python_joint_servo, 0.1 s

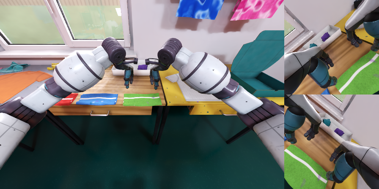R joints 101 35 -55 108 51 -94 48, 779 -82 850, -12 -1 -99, 98 16 -12, 40, tips 21 27 153, 30 88 155, 6 88 154. L joints 102 36 -55 107 52 -94 46, 787 91 851, -12 3 -99, -98 16 13, 40, tips 22 -28 153, 30 -88 155, 6 -88 154. Torso joints 265. Base. Head 0 42. Camera 266 0 1220, 74 0 -67, 0 -100 0
right.servo_j([1.766, 0.619, -0.960, 1.881, 0.894, -1.642, 0.832])
right.gripper.move(0.040)
right.move_thumb(0.021, 0.027, 0.153)
right.move_index(0.030, 0.088, 0.155)
right.move_middle(0.006, 0.088, 0.154)
left.servo_j([1.778, 0.625, -0.967, 1.859, 0.900, -1.637, 0.805])
left.gripper.move(0.040)
left.move_thumb(0.022, -0.028, 0.153)
left.move_index(0.030, -0.088, 0.155)
left.move_middle(0.006, -0.088, 0.154)
torso.move(0.265)
base.move(0.000, 0.000, 0.000)
head.move(0.001, 0.732)

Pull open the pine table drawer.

right.servo_j([1.769, 0.636, -0.945, 1.929, 0.848, -1.612, 0.848])
right.move_index(0.030, 0.089, 0.154)
left.servo_j([1.790, 0.649, -0.964, 1.907, 0.861, -1.598, 0.827])
left.move_index(0.030, -0.089, 0.154)
left.move_middle(0.006, -0.089, 0.155)
